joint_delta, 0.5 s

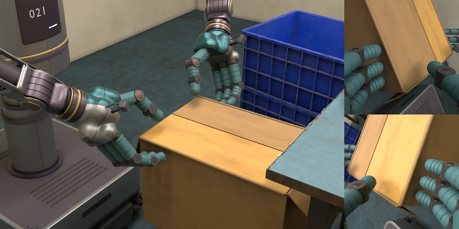R joints 52 84 25 108 115 14 -91, 593 -17 616, 40 71 -59, 36 -71 -61, 89, tips 0 -68 232, 37 57 234, 0 50 233, -37 43 233. L joints 46 71 -1 92 63 44 -31, 593 278 619, 37 -73 -58, -37 -69 63, 90, tips 0 68 232, 37 -51 234, 0 -50 233, -37 -50 233. Torso joints 118. Camera 1293 -845 1294, -53 69 -49, 80 60 -1

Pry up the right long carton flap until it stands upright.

R617512568508288411631515t500500500i500507501m500514502r500521502 L532451515596557480517514t500499500i500487501m500485501r500486502
